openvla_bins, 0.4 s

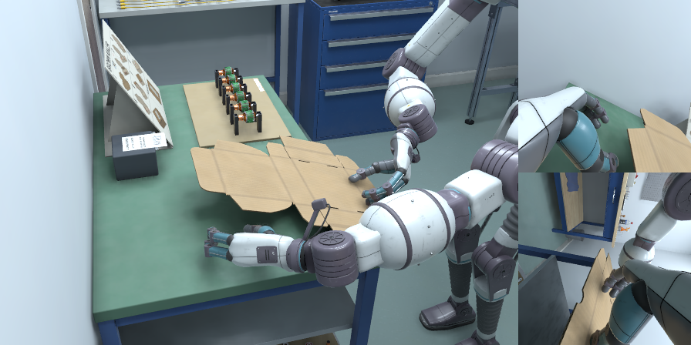R 266 36 1344, -89 46 3, 20 43 -88, 79, tips 20 8 153, 34 108 154, 9 108 155. L -57 133 1133, -41 -11 90, 90 -16 40, 60, tips 22 -18 153, 34 -98 155, 9 -99 154. Base. Camera 1656, 0 -84 -55

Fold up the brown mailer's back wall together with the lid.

127 121 123 128 128 128 174 128 127 128 128 128 128 128 128 128 128 127 130 129 129 130 129 128 128 128 128 128 128 128 128 128 128 128 128
